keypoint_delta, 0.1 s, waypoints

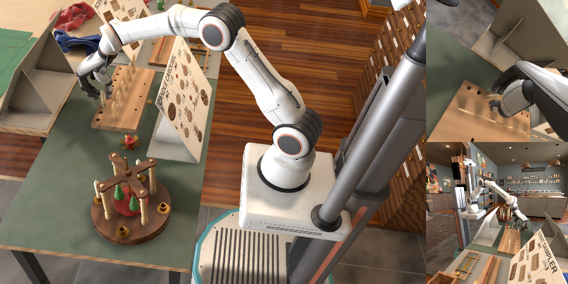R -338 971 1100, 19 98 7, -96 17 22, 27, tips 22 42 176, 34 91 178, 9 91 178, -14 57 94, -30 56 85. Base. Camera 1059, 6 74 67, 100 -9 0

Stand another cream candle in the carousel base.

R500500500487502503513498497t500508499i498494498m499494498r500500500l500500499 B500500500
